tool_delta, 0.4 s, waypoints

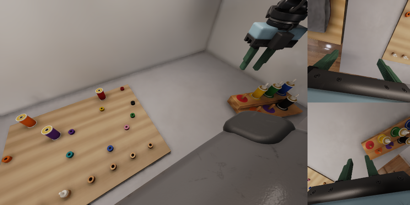R 331 222 349, 1 100 0, 100 -1 -8, 34. L -545 239 -147, 0 100 0, 87 0 50, 110. Base. Head -30 50. Camera 420, 0 77 64, 100 0 0

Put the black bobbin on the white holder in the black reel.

R484354541501500501500 L500500500500500500500 B500500500
